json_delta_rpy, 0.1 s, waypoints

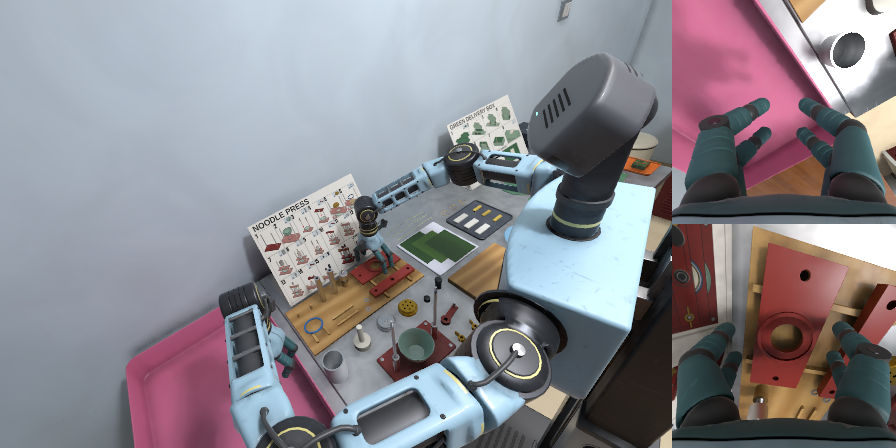R 553 -113 43, -2 0 -100, -100 3 2, 101, tips 19 -59 131, 19 59 131, -19 59 131, -19 -59 131. L 473 368 175, 0 0 -100, -82 -57 0, 29, tips 19 23 131, 19 -23 131, -19 -23 131, -19 23 131. Base. Camera 43 489 832, 59 -54 -61, -76 -63 -17

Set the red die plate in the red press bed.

{"right": {"position": {"x": 0.0, "y": 0.0, "z": -16.0}, "rotation": {"roll": 0.0, "pitch": -0.1, "yaw": 0.0}, "grip": 0.90, "thumb": {"thumb_x": 0.0, "thumb_y": 0.2, "thumb_z": 0.2}, "index": {"index_x": 0.0, "index_y": 0.8, "index_z": -0.1}, "middle": {"middle_x": 0.0, "middle_y": 0.8, "middle_z": -0.1}, "ring": {"ring_x": 0.0, "ring_y": -0.8, "ring_z": -0.1}}, "left": {"position": {"x": -0.1, "y": -0.5, "z": 0.7}, "rotation": {"roll": 0.7, "pitch": 0.5, "yaw": -0.1}, "index": {"index_x": 0.0, "index_y": 0.1, "index_z": 0.1}, "middle": {"middle_x": 0.0, "middle_y": 0.4, "middle_z": -0.3}, "ring": {"ring_x": 0.0, "ring_y": 0.1, "ring_z": -0.1}}, "base": {"forward": -0.1, "left": -0.1, "turn_left": 0.0}}
